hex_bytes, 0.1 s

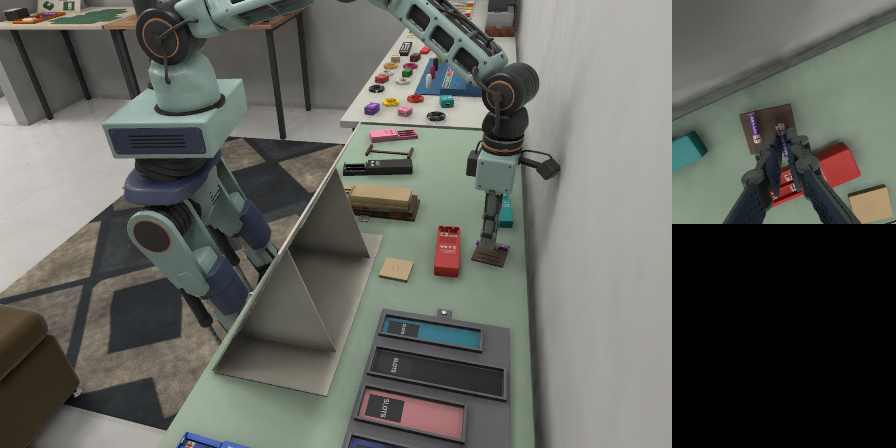R 251 536 723, 0 100 1, -42 1 -91, 8. Base. Camera 588, -3 56 83, 100 6 0

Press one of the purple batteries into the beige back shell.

79F7E17898018037E3F45800800800
